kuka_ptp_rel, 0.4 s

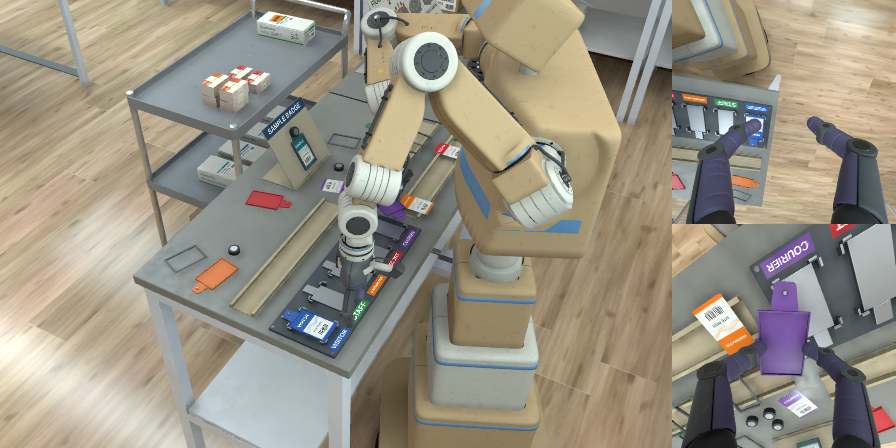R joints 85 24 -111 122 -72 -16 152, 267 -188 69, 0 0 -100, 82 57 0, 41, tips 0 -28 146, 0 29 147. L joints 139 -17 146 126 36 19 73, 324 333 225, 0 0 -100, 22 98 0, 53, tips 0 35 146, 0 -35 147. Torso joints 621. Base. Camera 292 1203 1204, 6 -75 -66, -100 -7 0

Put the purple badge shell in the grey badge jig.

R: PTP_REL {A1 1.10, A2 -2.24, A3 -1.38, A4 -0.55, A5 1.26, A6 0.42, A7 -26.20}
R: GRIP(25.7)
L: PTP_REL {A1 -0.08, A2 0.01, A3 0.02, A4 0.01, A5 -0.02, A6 -0.09, A7 -0.01}
L: GRIP(53.3)
